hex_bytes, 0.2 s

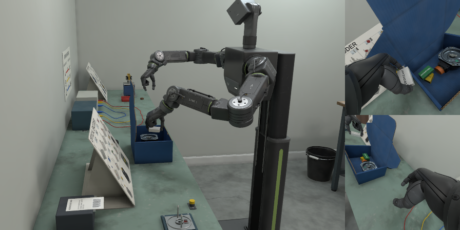R -123 395 1999, 17 96 -21, -78 0 -62, 25, tips 13 13 104, 12 66 105, 5 37 62, -8 34 56, -18 33 50. L -71 479 1516, 1 97 25, 100 -1 0, 29, tips 12 -10 104, 12 -65 105, 5 -38 52, -9 -36 47, -18 -35 43. Base. Camera 655, 1 26 96, 100 -2 0

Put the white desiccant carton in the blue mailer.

800800800800800800B1780080080080080080080080080080080080080080080097071094280E7D67F6D3D800800800800800800800800800800800800800800800800800800
